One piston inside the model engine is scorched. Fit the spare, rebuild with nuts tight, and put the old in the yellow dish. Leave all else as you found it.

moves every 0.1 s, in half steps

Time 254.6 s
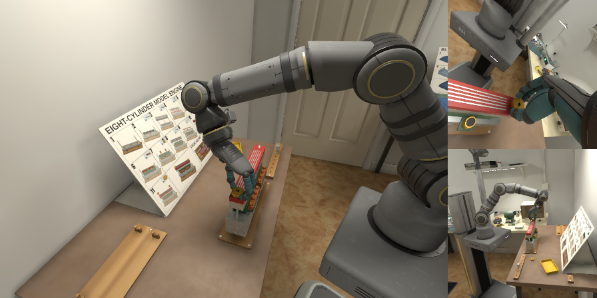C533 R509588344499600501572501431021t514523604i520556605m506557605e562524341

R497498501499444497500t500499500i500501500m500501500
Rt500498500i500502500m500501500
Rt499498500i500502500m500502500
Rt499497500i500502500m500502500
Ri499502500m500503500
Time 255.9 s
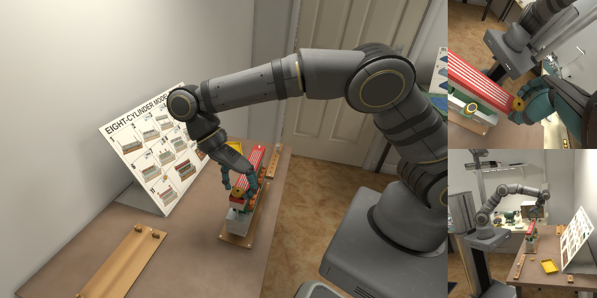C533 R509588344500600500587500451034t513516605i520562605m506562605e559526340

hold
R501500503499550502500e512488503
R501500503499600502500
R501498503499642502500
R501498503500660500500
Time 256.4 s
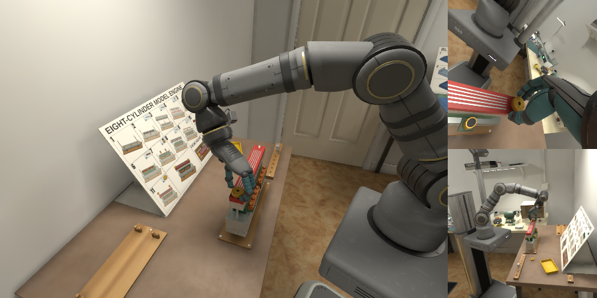C533 R509588344499600501563501422034t513516605i520562605m506562605e563523341

R501496503498668499500
R502496501498670499500
R501496503497672501500
R502498501497670501500
R502498501497670501500
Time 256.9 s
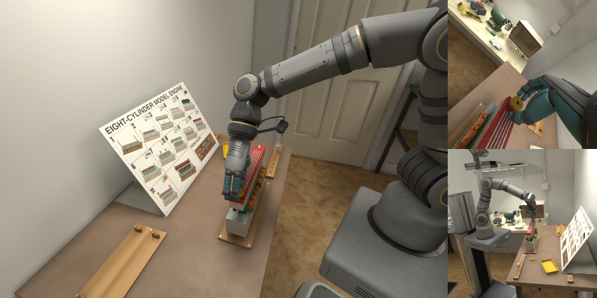C533 R509588344501600501448501415034t513516605i520562605m506562605e583511341

R503500502499666502500
R503498502499646502500
R501498503501620503500
R499496502500600504500
R497496501500590504500
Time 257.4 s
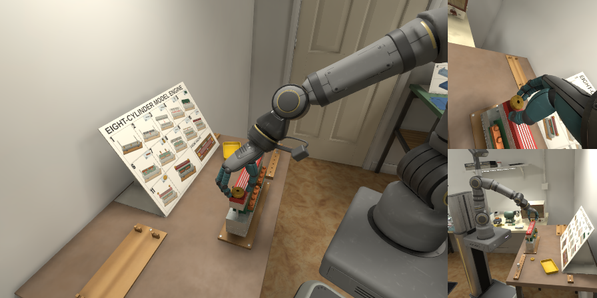C533 R509589345502600500402502480034t513516605i520562605m506562605e602507339

R498496499500586504500
R497496498501584503500
R497496501501584503500
R496498502501588503500
R498496503501606503500
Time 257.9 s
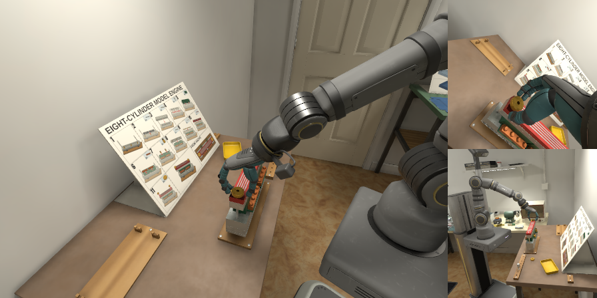C533 R509588344502600499409502541034t513516605i520562605m506562605e605506336

R498496503501628503500
R495496504502648504500
R495496504503660502500
R497496505503666502500
R501498503504670500500e363546500
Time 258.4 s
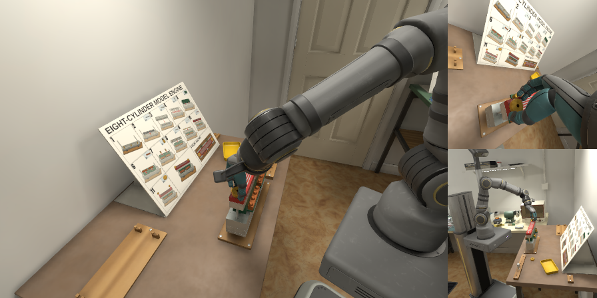C533 R508588345499600498483502599034t513516605i520562605m506562605e589509337

R502500501503670499500
R503500499502670497500t500503500i500499501m500498500
R503502499500670496500t500506500i500496501m500495500
R503500499500666496500t500506500i500495500m500495500
R502500501500628496500t500506500i500493500m500495500
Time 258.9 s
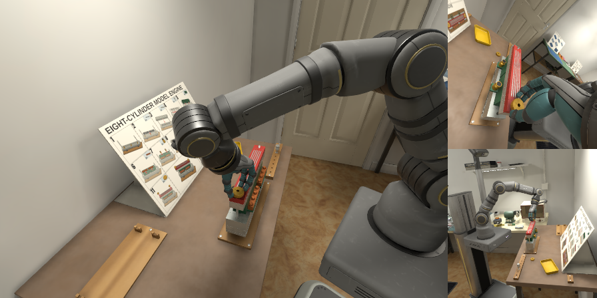C533 R509588344499600500575501566026t512520605i520559606m506558605e566520338

R502500501501580498500t500503499i500497499m500499499
Rt501508498i499496499m499496499
Rt502514496i499495498m499493497
R501500503498504499500t503517495i499493498m499492497
Ri499492498m500492497
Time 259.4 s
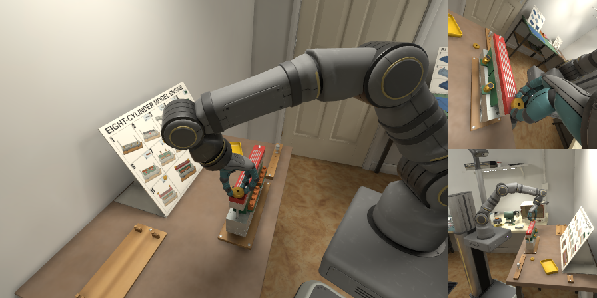C533 R509588344500600501593500537021t512523604i520555605m505557605e561524339

R502498504i499493498
R502498504500496500500
R502498504500460500500
R502498504500412500500
R503498502500368500500
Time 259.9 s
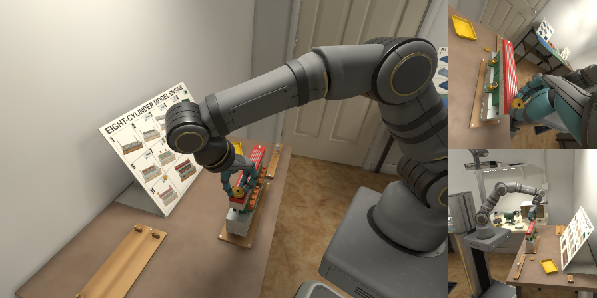C533 R509588344500600500586500551021t513522604i520554605m505557605e563522338

R502498501500344500500
R501498503500334500500
R501498503502330501500t499517495i499495499
R502498504502330501500
R502498504502328501500
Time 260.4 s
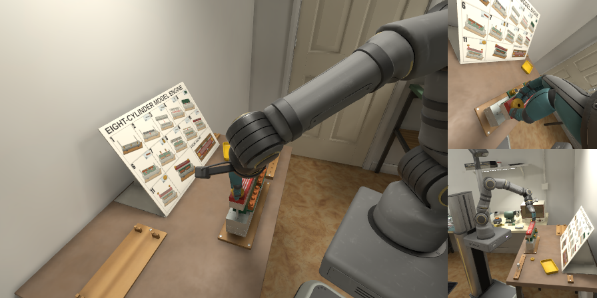C533 R508588344499600499499501600021t514522605i520554605m505556604e582511336

R502498504503334499500
R504500505503340499500
R504500505502356501500t497517495
R504498505501378503500
R501498505500396504500
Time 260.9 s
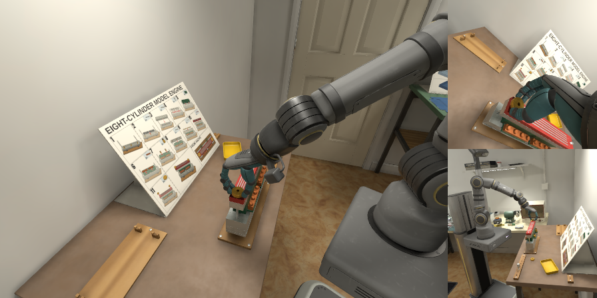C533 R509588344502600499414502552021t514523604i520555605m505556605e603506336

R500498507500408504500
R500498507501412503500
R499498509501416503500
R499498509501416503500
R498500508499416502500
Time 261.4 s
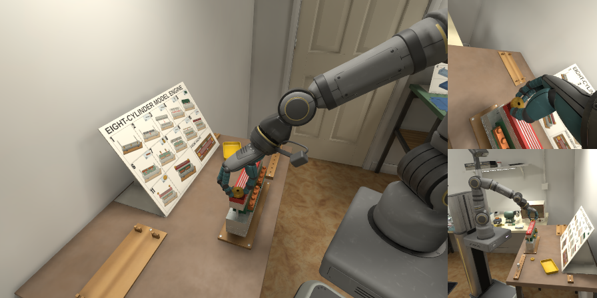C533 R509588344502600500401502490021t514524604i521556605m505557605e604506339

R498500508498402503500t497515496i498492498
R496498507498380503500
R496498507498358503500
R496498507498342503500
R496498507496334502500
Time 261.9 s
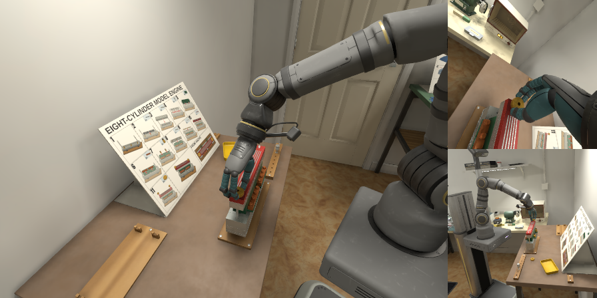C533 R509588344501600502441502419021t513523605i520556605m505557605e590508340

R497498505496332502500
R497500505497330501500t496515495e370564507
R497500505497330501500
R498500503498330499500
R496500502498330499500
